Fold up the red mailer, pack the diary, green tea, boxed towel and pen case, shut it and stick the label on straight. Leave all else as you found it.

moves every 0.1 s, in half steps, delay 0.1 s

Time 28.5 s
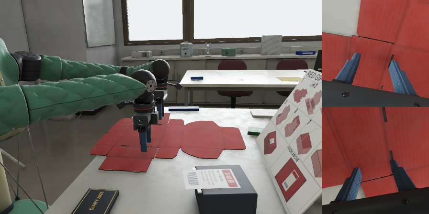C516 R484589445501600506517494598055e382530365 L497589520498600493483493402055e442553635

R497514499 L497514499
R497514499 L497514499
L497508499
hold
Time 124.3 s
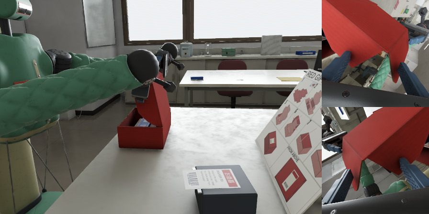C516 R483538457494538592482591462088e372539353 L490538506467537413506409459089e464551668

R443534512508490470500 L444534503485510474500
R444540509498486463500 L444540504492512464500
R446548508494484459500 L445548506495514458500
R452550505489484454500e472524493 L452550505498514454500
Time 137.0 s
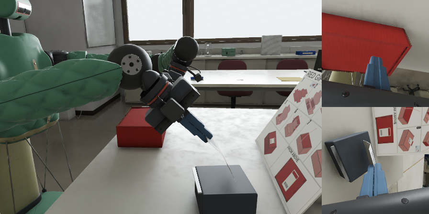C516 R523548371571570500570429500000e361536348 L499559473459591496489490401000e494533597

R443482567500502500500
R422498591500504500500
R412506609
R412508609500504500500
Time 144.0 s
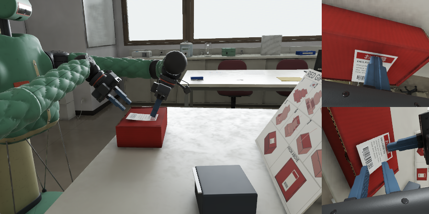C516 R465560478570571492571430492025e392541365 L489571478459591494493490401000e493541604

R475462388503500530500e397462434 L479492501504502462500
R472460378504500531512 L469502504506502444500
R473460373504500531500 L466508503507502437500
R474462373504500531512 L475512503507502450500
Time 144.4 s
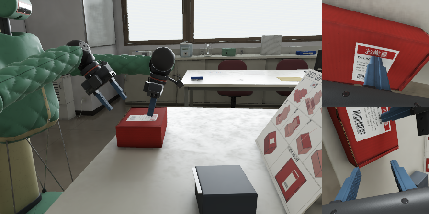C516 R460553457555583494583445490058e373533352 L486570478480598497490495401000e493534605

R479462373503500534500 L487512502503502474500
R484470401502500528500 L499512503
R492484455 L502510504500500500500
L502502504
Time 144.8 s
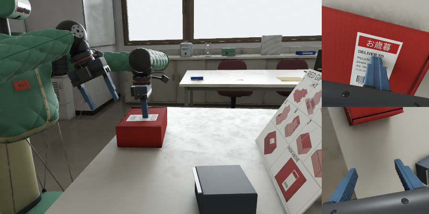C516 R455546434537593496592463490070e355528345 L482572478503600500489500401000e494530604

R499498503 L502486504
R499498503 L476484505
L433494508
L422510509
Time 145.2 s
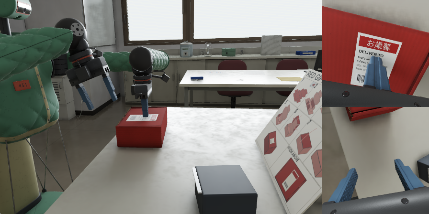C516 R455546431534594496593466489070e354528345 L481571479503600500489500401000e494529603

L452516507
L487512504
L499508503
L499500503
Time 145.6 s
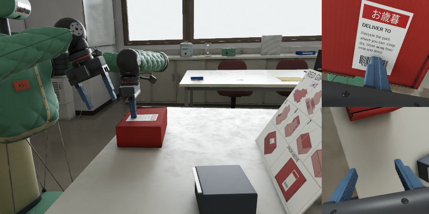C516 R454545431534594496593465489070e354528345 L471573480503600500489500401000e494531603

L499486503
L493480503500500500540
L482484504
L480498505
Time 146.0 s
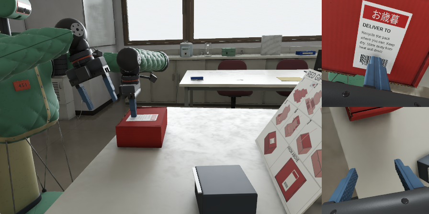C516 R455546431534594496593466489070e354528345 L471571480503600500489500401000e494530602

L488506503e500504496
L496508502
hold
hold
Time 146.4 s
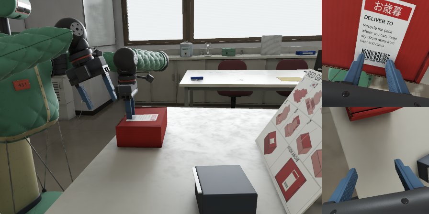C516 R455545431534594496593465489070e354528345 L468572480503600500489500401040e494530602

hold
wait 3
R500498504
hold
hold
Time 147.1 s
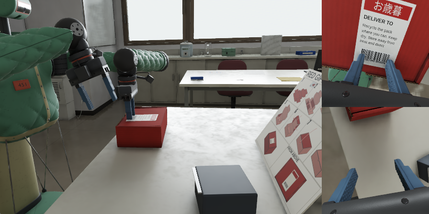C516 R455545431534594496593465489070e354528345 L468572480503600500489500401040e494530602

R499496503
hold
Re508512503 L499502503
L499510503
L499512503
hold
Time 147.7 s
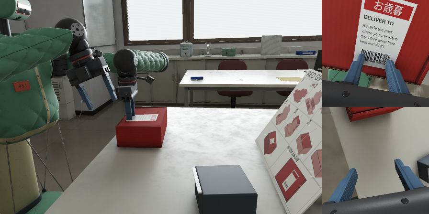C516 R455546431534594496593466489070e354529345 L468573480503600500489500401040e494531602

L499500503
L499486503
L518482500
L549490496
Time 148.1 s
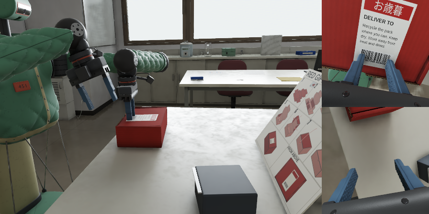C516 R455545431534594496593465489070e354529345 L468573480503600500489500401040e494531602

L554508496
L530516499
L507512501
hold
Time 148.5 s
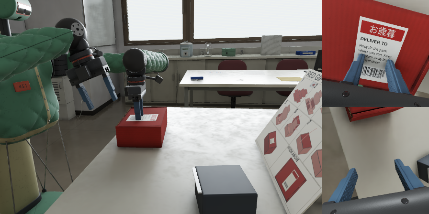C516 R455545431534594496593465489070e354529345 L477573479503600500489500401040e494532603

L499500503
L499486503
L516482501
L547492495
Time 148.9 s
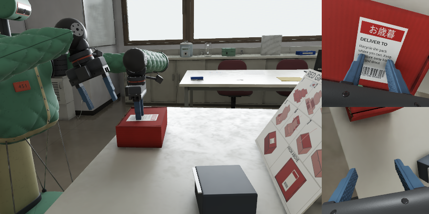C516 R455546431534594496593466489070e354529345 L477572479503600500489500401040e494531603

L554508496
L530516499
L507512501e500508496
Le501502497
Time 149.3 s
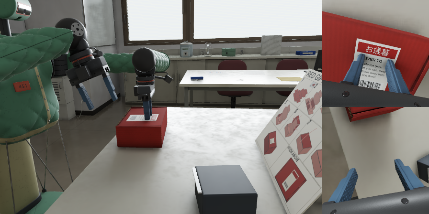C516 R455545431534594496593466489070e354529345 L486572478503600500489500401040e494532603

L499502503
L499486503
L512482501
L530492499
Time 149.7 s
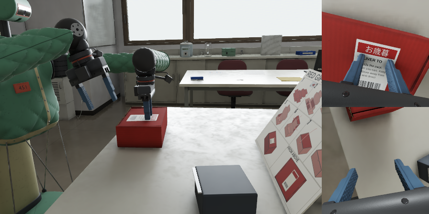C516 R455546431534594496593466489070e355529345 L486572478503600500489500401040e494531603

L533508500
L518516500
L504512500
hold
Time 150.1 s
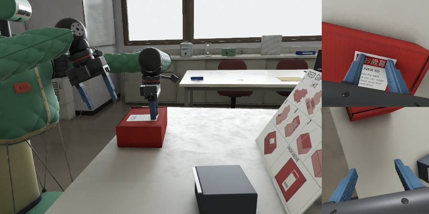C516 R455545431534594496593465489070e355529345 L491572478503600500489500401040e494531603

L500502500
L500486500
L499480503
L497482504
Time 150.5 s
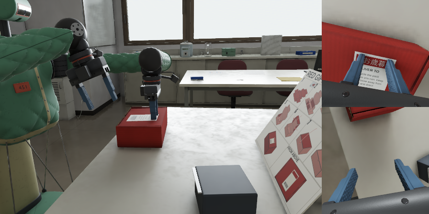C516 R455545431534594496593465489070e355529345 L491572478503600500489500401040e494531603

hold
hold
hold
L498456510
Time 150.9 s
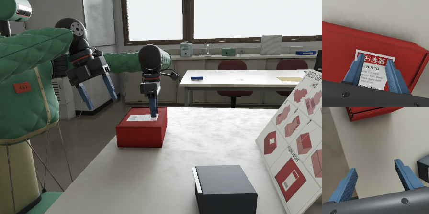C516 R455545431534594496593465489070e355529345 L491570478503600500489500401040e494530603

L496418524500500500512
L490410549
L485430576500500500526
L484448601e482482586
